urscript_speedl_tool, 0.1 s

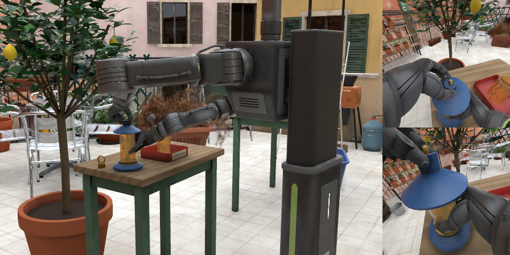R -241 376 1589, -68 63 -37, -48 0 88, 52, tips 13 7 105, 18 71 105, 4 72 105, -10 70 102, -24 69 92. L -245 259 1583, 30 80 52, 85 2 -52, 28, tips 12 -19 105, 21 -60 106, 5 -60 105, -8 -36 47, -18 -35 43. Base. Camera 448, 0 18 98, 100 0 0

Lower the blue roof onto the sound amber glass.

speedl(in_tool([0.000, 0.000, 0.000, 0.00, 0.00, 0.00]), a=5) # right
rq_move(137) # right
set_thumb([0.000, 0.000, 0.000]) # right
set_index([0.000, 0.000, 0.000]) # right
set_middle([0.000, 0.000, 0.000]) # right
set_ring([0.000, 0.000, 0.000]) # right
set_little([0.000, 0.000, 0.000]) # right
speedl(in_tool([-0.023, -0.064, -0.058, -0.17, -0.20, 0.38]), a=5) # left
rq_move(112) # left
set_thumb([0.000, 0.053, 0.000]) # left
set_index([-0.005, -0.053, 0.000]) # left
set_middle([0.000, -0.049, 0.000]) # left
set_ring([0.001, 0.012, 0.031]) # left
set_little([-0.001, 0.005, 0.010]) # left
set_base([0.000, 0.000, 0.00])
